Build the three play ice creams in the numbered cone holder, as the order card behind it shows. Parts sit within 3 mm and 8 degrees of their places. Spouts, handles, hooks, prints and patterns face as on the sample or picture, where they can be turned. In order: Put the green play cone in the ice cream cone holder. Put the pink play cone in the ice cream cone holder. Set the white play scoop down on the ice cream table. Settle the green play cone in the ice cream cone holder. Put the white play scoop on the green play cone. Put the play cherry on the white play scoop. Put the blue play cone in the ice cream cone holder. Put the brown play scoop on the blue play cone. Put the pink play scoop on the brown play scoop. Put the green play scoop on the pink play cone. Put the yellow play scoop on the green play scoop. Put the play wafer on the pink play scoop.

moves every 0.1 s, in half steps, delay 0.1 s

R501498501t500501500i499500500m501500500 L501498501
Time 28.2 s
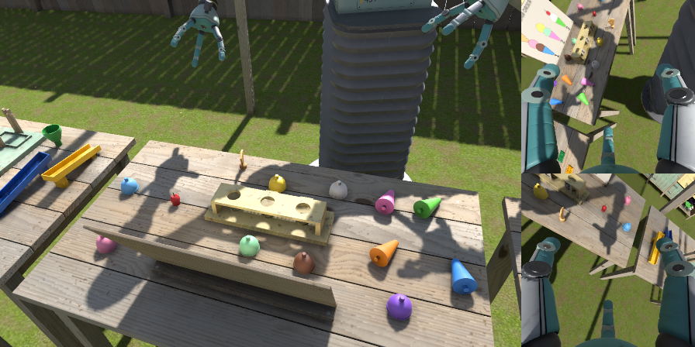C541 R440620526476565428405499531142t500418647i571541647m429541647e455539514 L605601475429567480469495595142t500582647i571459647m429459647e696611495

Rt500509500i492496500m508496500
R501498496t500512500i490494500m510494500
R501496496t500511500i491494500m509494500
R501496496t500508499i491495499m509495499
Rt500506500i491495500m509495500
Rt500505500i491495500m509495500
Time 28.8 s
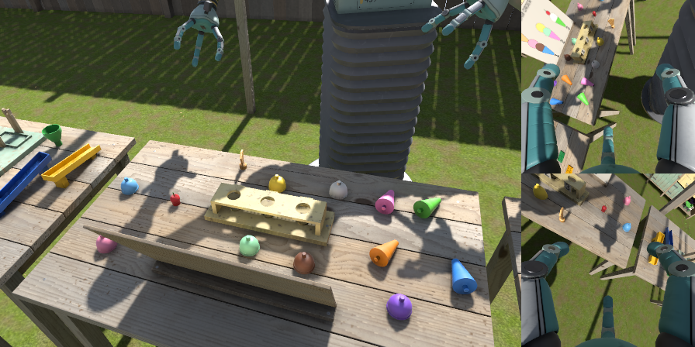C541 R440620525476566428405499531120t500432647i559534647m441534647e456539513 L605602475429567480469495595142t500582647i571459647m429459647e696611495

Rt500506500i490494500m510494500
Rt500507500i490494500m510494500
Rt500508500i490494500m510494500
Rt500508500i490494500m510494500
R503496503t500508500i490494500m510494500
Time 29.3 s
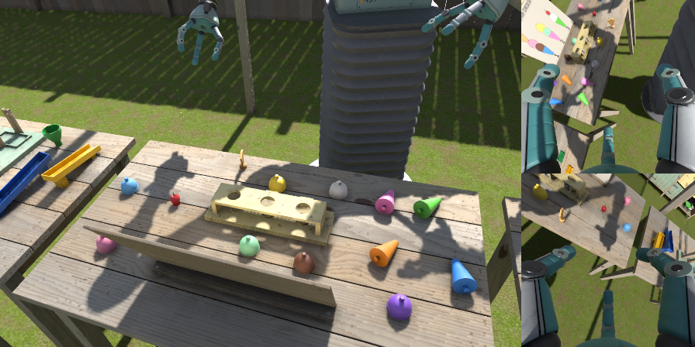C541 R440620525476566428405499531092t500441647i545526647m455526647e456539513 L605602475429567480469495595142t500582647i571459647m429459647e696611495

R504494504t500508500i490494500m510494500
Rt500508500i496497500m504497500
Rt500511500i495497500m505497500
Rt500512500
Rt500502500i496498499m504498499
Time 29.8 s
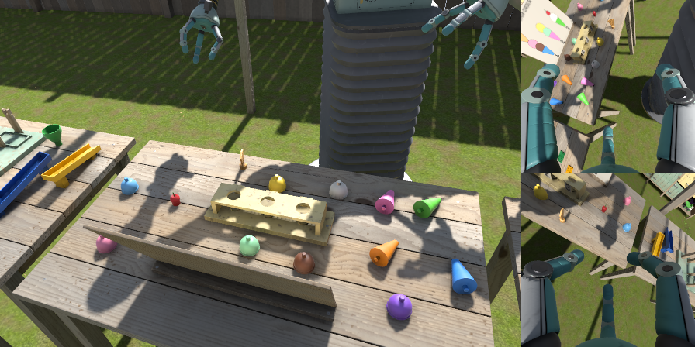C541 R441620525476566428405499531067t500454647i534519647m466519647e456539513 L605602475429567480469495595142t500582647i571459647m429459647e696611495

Rt500509498i486492496m514492496
Rt500502499i497499499m503499499
R501506501t500511498i490495497m510495497e501510496 L503508503e500512500
R503524503t500501501i506504502m494504502e501528496 L503524503e500528500
R503544503e500548497 L503546503e500548503
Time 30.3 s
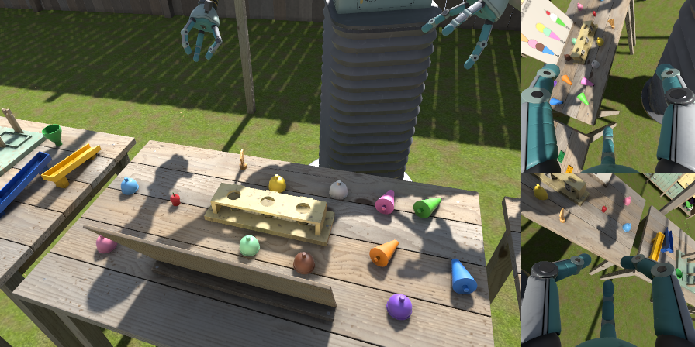C541 R441620525476566428405499531046t500464646i525515645m475515645e456539513 L605602475429567480469495595142t500582647i571459647m429459647e696611495

R503560503e499562499 L503560503e501560504
R501564501e499566499 L501564501e501564504
R500560503e500562497 L500560503e501560501
R500546503e506552494 L500546503e497552494
Re507534493 L500528503e497534492
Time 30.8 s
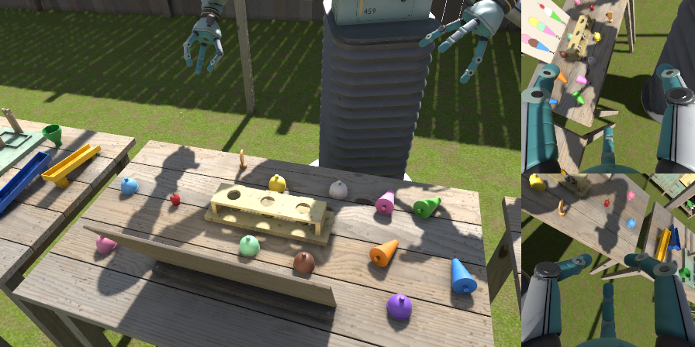C541 R441631525476566428405499531054t500465647i530518647m470518647e455549513 L605613475429567480469495595142t500582647i571459647m429459647e697622496

R501510501
hold
L503498503
hold
hold
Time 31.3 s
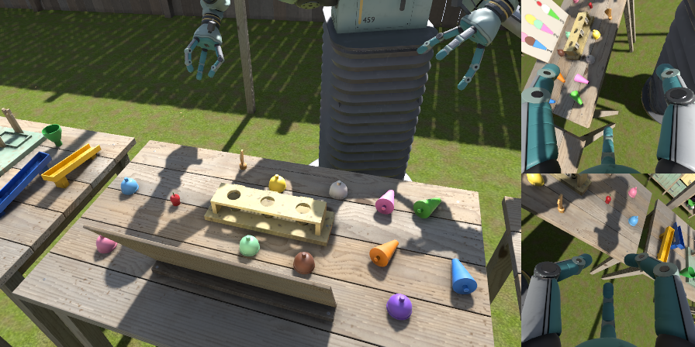C541 R440635525476566428405499531054t500465647i530518647m470518647e456554513 L605616475429567480469495595142t500582647i571459647m429459647e696626495

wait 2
R501498504
R502496507501500501500
R500496508503502500500
R499496513506502500500
R497496514508502500500
R496494518511502500500
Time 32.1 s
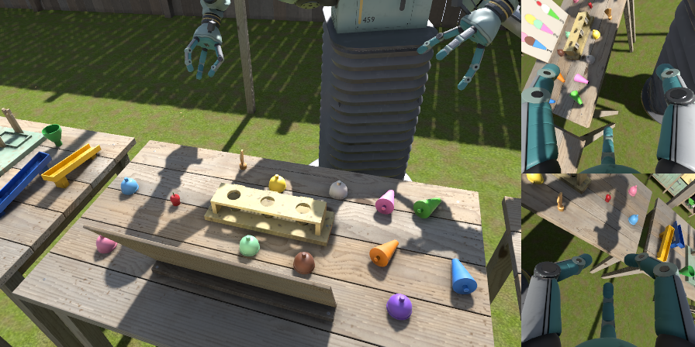C541 R440635526476566429405499531054t500465647i530518647m470518647e456554513 L605616475429567480469495595142t500582647i571459647m429459647e696626495

R496492521514504500500
R496490524514504500500
R496490527517506500500
R493488530518506501500
R492486531521506501500
